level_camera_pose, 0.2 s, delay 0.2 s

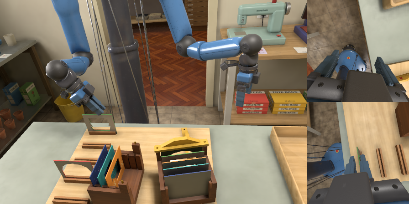R -273 530 748, 53 85 -4, -14 4 -99, 14. L 313 554 785, 0 100 0, -56 0 -83, 94. Base. Camera 675, -6 57 82, 99 11 0
R432633437553585496486504401014 L578638446500600500444500417094 B500500500

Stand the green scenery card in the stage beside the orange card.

R432639437553585496486504401014
